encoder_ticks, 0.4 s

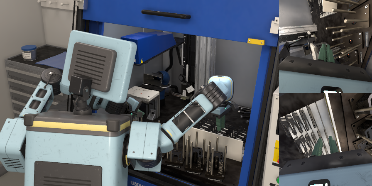R joints -27 137 18 65 -47 71 -66, 551 -527 133, -1 -4 -100, -88 47 -1, 22. L joints 136 0 -100 110 49 -70 -6, 464 -152 223, 75 -40 -53, -34 46 -82, 2. Torso joints 445. Base. Camera -1190 -467 1083, 90 17 -41, 18 -98 -2
1738,3607,2254,2788,1519,2860,1298,22,3599,2052,910,3304,2607,1247,1976,2,445,0,0,2048

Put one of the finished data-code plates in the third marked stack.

1686,3595,2264,2798,1504,2809,1245,22,3585,2036,875,3301,2568,1257,2010,0,445,0,0,2048
